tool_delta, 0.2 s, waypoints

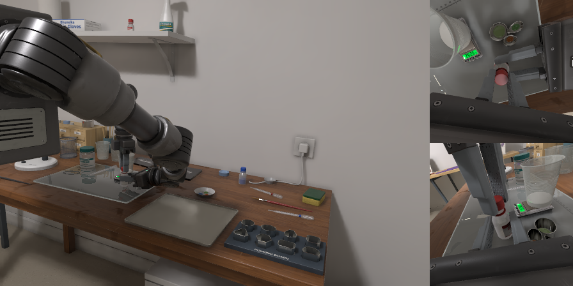R -328 408 1087, -91 20 37, 38 0 93, 29. L -334 369 1090, 0 100 0, 59 1 -81, 22. Base. Camera 1209, 1 22 97, 100 -6 0

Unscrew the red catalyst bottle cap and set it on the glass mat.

R499500500500499500495 L500500497500500470495 B500500499
